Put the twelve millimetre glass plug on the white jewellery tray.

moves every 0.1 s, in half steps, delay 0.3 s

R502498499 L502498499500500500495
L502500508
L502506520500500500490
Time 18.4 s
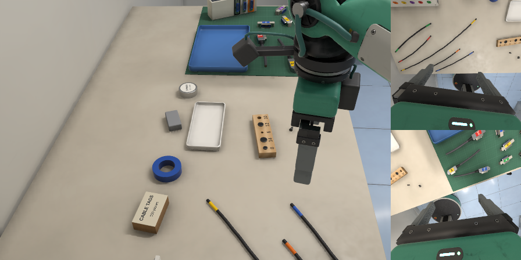C541 R579605500500600500532500595110e665564533 L531600348500600501532499595110e586558272

L501512542
L499520563500500500490
L499526584
L500532594500500500490e463500575
R504498501 L500536601e463500583
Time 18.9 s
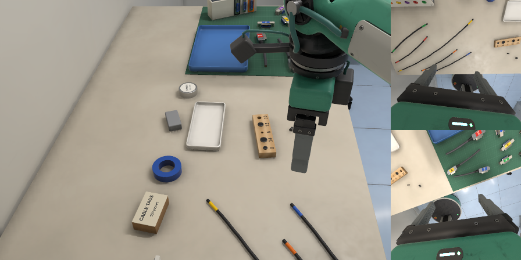C541 R579605500500600500532500595110e665564533 L531602355500600501532499595086e583558276

L500538601501500502490e464506587
L500540601e467510590
L498542601501500502490e471514593
L498544599e474518596
R501498497 L499546597500502500490e478522597
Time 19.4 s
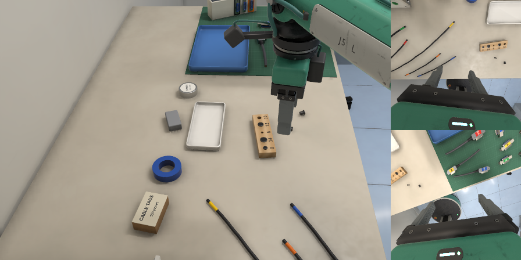C541 R579605501500600500532500595110e665564533 L530612381500600500531500595065e574558295

L500548594e483530593
R501498497 L500552594503500501490e486532597
L499556590e491534597
L498560587501500502495e496540595
L499566582e502546592
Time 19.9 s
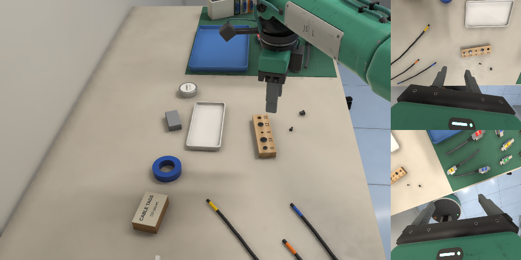C541 R579605501500600500532500595110e665564533 L530625408500600500532500595036e568563320

L499574578e505550591
L498578561e508554577
L499578542e508554558
L499564523e506544540
L499544509
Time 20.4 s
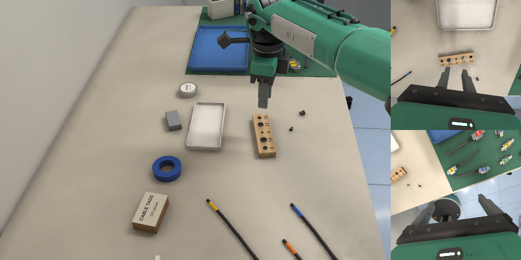C541 R579605501500600500532500595110e665564533 L530643431500600500532500595030e568573344

L500522500
L501508497
hold
hold
hold
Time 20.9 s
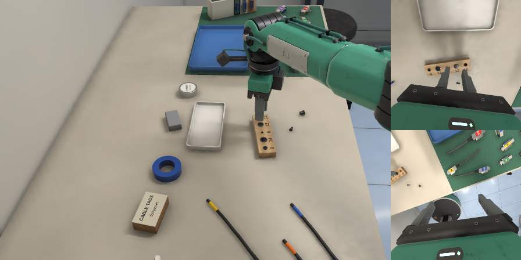C541 R579605501500600500532500595110e665564533 L529656436500600500532500595030e569582352

hold
hold
L502496493
hold
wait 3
L503508501
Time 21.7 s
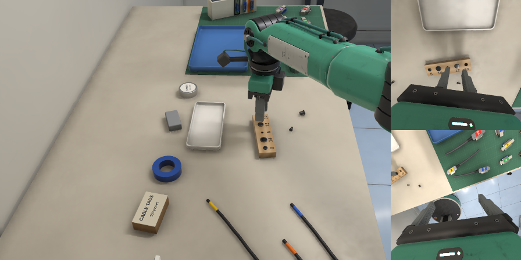C541 R579605501500600500532500595110e665564533 L529656435499600500532500595030e569582352

L503520501
L503530501
L502530499
L502524499
L501516497
L501508497
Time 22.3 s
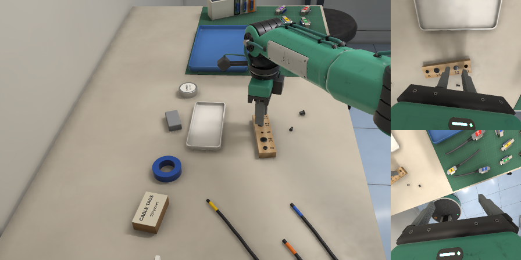C541 R579605501500600500532500595110e665564533 L529660436500600500532500595030e569585353

hold
hold
L501496497500500500494
hold
L501498497500500500494
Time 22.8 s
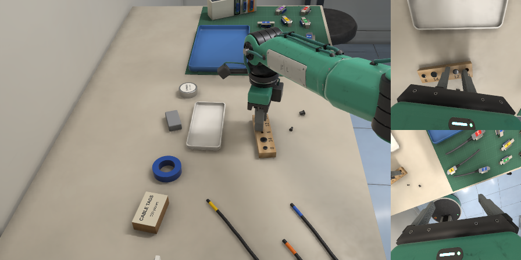C541 R579605501500600500532500595110e665564533 L529664436500600500532500595030e569587353

hold
L501498497500500500494
hold
L502498499502500499495
hold
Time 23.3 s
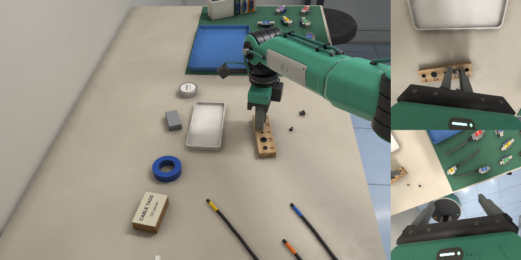C541 R579605501500600500532500595110e665564533 L529664436500600500532500595019e570587353

L503498497500500500495
hold
hold
hold
L501490497
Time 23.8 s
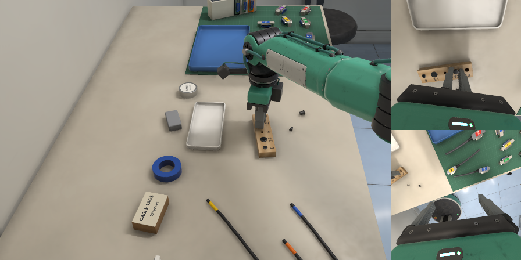C541 R579605501500600500532500595110e665564533 L529664436500600500532500595014e570587353

L501482497
L501474497
L499470496e499484504
L487462493501500504500e499482504
L470456493502500506500e502482506
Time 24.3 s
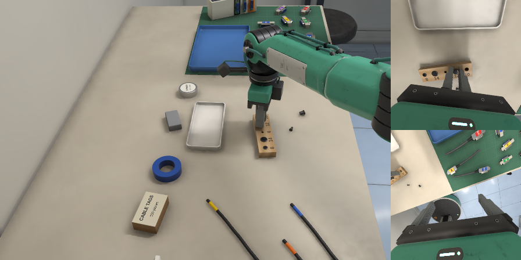C541 R579605501500600500532500595110e665564533 L529663436500600500532500595014e569587353

L441464487503500510500e504492507
L417476482506500513500e503502516
L405494479507500515500e506514519
L407506479505500515500
L423522482504500513500
